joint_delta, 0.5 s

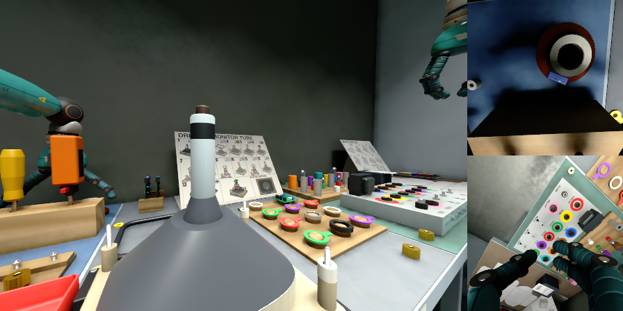R joints 130 94 -70 55 83 -111 -71, 513 -606 342, 16 -13 -98, 51 86 -3, 19, tips 0 -19 145, 12 18 146, -12 18 146. L joints 115 69 -96 65 -75 78 -59, 629 373 56, 0 3 -100, 21 -98 -3, 126, tips 0 102 126, 12 -102 129, -12 -102 129. Torso joints 364. Base. Head -7 2. Camera 183 -11 195, 99 -12 -4, -12 -99 0

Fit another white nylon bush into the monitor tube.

R500500500500500500500501t500500500i500500500m500499500 L486502500500498487495500t500501499i500500500m500500500 B500500500 E500500
